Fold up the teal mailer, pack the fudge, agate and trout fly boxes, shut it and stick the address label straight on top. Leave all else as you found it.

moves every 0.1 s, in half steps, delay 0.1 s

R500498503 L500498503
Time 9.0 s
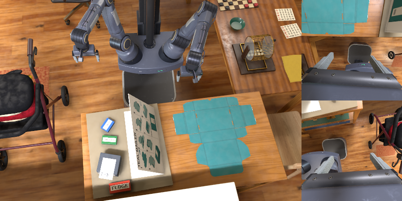C566 R420862476500600500400500495110e444814549 L565877452500600500400500495110e588815527

B500504501
B500513502
R504498502 L504500502 B500526504
B500539506
B500549508
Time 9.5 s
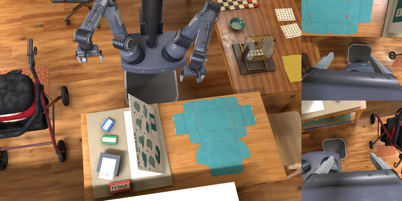C566 R430862475500600500400500494110e454814549 L576877453500600500400500493110e598815528

B500558509
B500563510
B500563510
B500563510
B499558509
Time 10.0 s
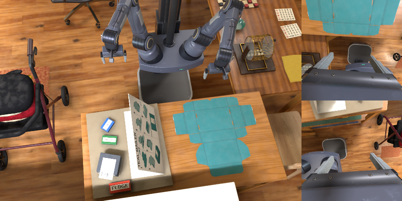C566 R466862474500600500401500490110e486814549 L612877458500600500401500490110e631815533

B499553508
B500543507
B500532505
B500518503
hold
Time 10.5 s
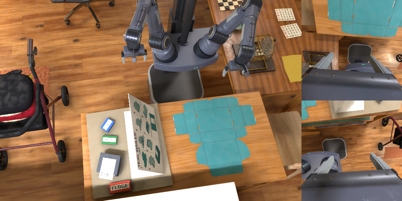C566 R488861475500600500401500488110e507814550 L635877462500600500401500488110e652815537

hold
hold
hold
hold
hold
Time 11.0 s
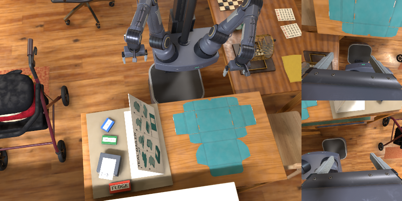C566 R488862475500600500401500488110e507814550 L634877461500600500401500488110e652815538

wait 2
R500506503e500506500 L500506503e500506500
R500518503e500520500 L500520503e500520500
R501534502e500534500 L501534502e500534500
R501546502e500542500 L501546502e500542500
R501552502e501542502 L500552500e500542500
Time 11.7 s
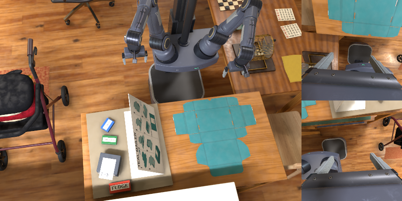C566 R488867475500600500401500488110e507820550 L634883462500600500401500488110e652821538

R500546503e500542500 L498546501e500542500
R500540503e500542500 L500540503e500542500
R500538503e500542500 L500538503e501542502
R501540502e500542500 L501538502e500542500
R501540502e500542500 L501538502e500542500
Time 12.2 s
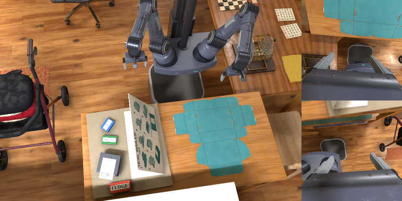C566 R488880475500600500401500488110e507831550 L634895462500600500401500488110e652832537

R500534503e499542498 L501534502e500542500
R498516501e499530498 L500518503e500530500
L500504503
hold
hold
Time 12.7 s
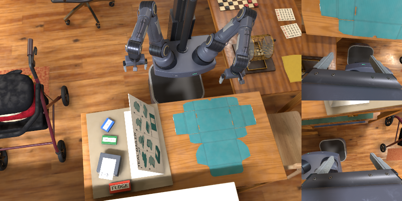C566 R488885475500600500401500488110e507838550 L634900462500600500401500488110e652839538

hold
R507502496500500500478 L501508502497500503460
R541514471497500500500 L503546503483504520460
R577528440493500498500 L501586510467508538460
R597534423493500498500 L485602531457506542500
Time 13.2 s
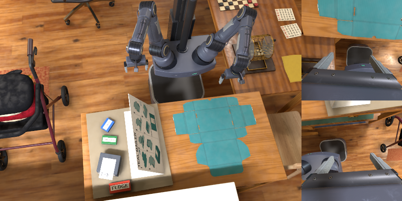C566 R493887470500600499401500488108e504838546 L634907462490599492401490490110e654839545

R597536423493500498500 L461594549450500534500
R599538422492500496500 L435582553446490517460
R596536424492500496500 L425570545450484500460
R597536423492500496500 L447566524468490496460
R599536422492500496500 L481562503487496500460
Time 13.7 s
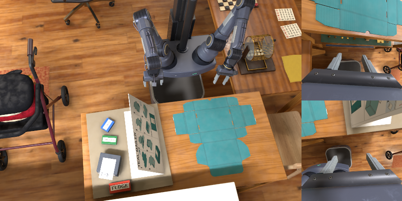C566 R519897450502600493401501488088e496840526 L621930472476584451405471496047e654841564

R601538422492498496500 L498542494498500501460
R601536427493500498500
R605532432492500499500 L500500503
R608532432492500499500
R609532434492500499500
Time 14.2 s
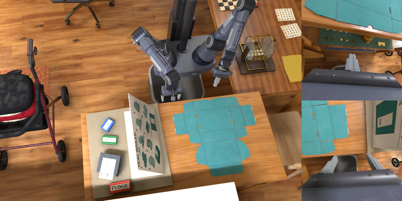C566 R547907430503599487401502487088e500847497 L620937472476583449405470496000e654840559

R607532435493500498500
R610532438493500498500
R609530439492500499500e577546421
R610530438492500499500e587550426
R611530440493500501500e599554434
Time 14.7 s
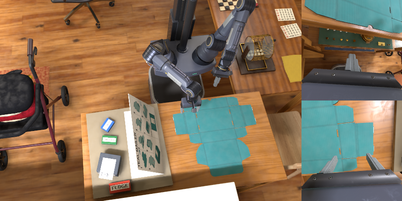C566 R576915413504598482401502487088e519858475 L620938472476583449405470496000e654840559

R611530440493500501500
R608532442492500499500
R602532445492500499500
R594534449493500501500
R561542467
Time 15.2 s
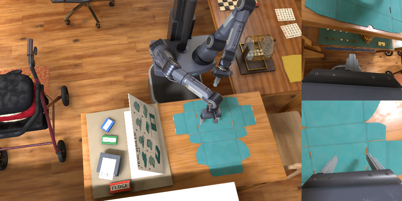C566 R605924398504597477401501487088e550876465 L620938472476583449405470496000e654840559

R527546485496500501500
R505532493
R498518501
R486506517
R474506535
